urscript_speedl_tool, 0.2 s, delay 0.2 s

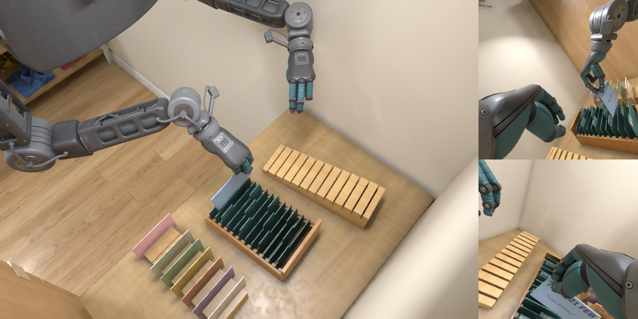R -47 823 477, 14 99 4, 76 -8 -65, 0, tips 15 40 124, 24 53 125, 7 53 125, -10 43 56. L 96 771 617, -1 86 -51, 0 51 86, 8, tips 15 -35 124, 24 -58 125, 6 -58 125, -10 -40 66. Base. Camera 1063, -6 86 51, 100 7 0

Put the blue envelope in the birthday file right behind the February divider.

speedl(in_tool([-0.023, -0.014, 0.141, -0.01, 0.06, -0.04]), a=5) # right
rq_move(255) # right
set_thumb([0.000, 0.000, 0.000]) # right
set_index([0.000, 0.000, 0.000]) # right
set_middle([0.000, 0.000, 0.000]) # right
set_ring([0.000, 0.000, 0.000]) # right
speedl(in_tool([0.000, 0.000, 0.000, 0.00, 0.00, 0.00]), a=5) # left
rq_move(233) # left
set_thumb([0.000, 0.000, 0.000]) # left
set_index([0.000, 0.000, 0.000]) # left
set_middle([0.000, 0.000, 0.000]) # left
set_ring([0.000, 0.000, 0.000]) # left
set_base([0.000, 0.000, 0.00])
